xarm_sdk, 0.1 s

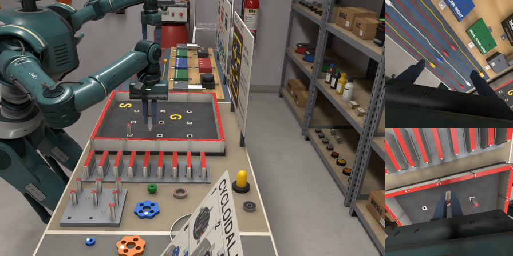R 435 -250 958, 0 0 -100, -100 1 0, 11. L 387 438 1037, 0 0 -100, 57 -82 0, 110. Base. Camera 532 -1289 1448, 3 89 -45, 100 -2 3
right.set_servo_cartesian([434.6, -250.0, 957.7, -179.9, 0.1, -90.4])
right.set_gripper_position(88)
left.set_servo_cartesian([386.5, 438.0, 1037.3, -179.8, 0.0, 35.1])
left.set_gripper_position(850)
base.move(0.0, 0.0, 0.0)

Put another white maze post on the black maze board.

right.set_servo_cartesian([450.2, -201.9, 952.5, -179.7, 0.2, -90.3])
right.set_gripper_position(3)
left.set_servo_cartesian([386.4, 437.8, 1037.5, -179.8, 0.0, 35.1])
